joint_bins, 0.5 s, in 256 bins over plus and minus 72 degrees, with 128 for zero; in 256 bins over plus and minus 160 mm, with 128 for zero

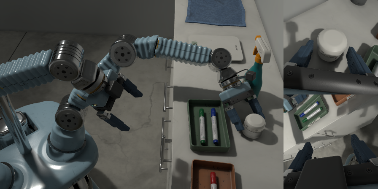R joints -75 36 -33 52 9 74 22, 412 228 185, 37 49 -79, 48 -83 -29, 94. L joints 47 18 11 66 33 52 110, 593 574 33, 82 -16 -55, -19 -98 0, 79. Torso joints 255. Camera 858 -101 796, -54 45 -71, 64 77 -1

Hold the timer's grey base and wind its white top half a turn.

128 128 128 128 128 128 128 255 130 121 125 115 127 148 137 254 128
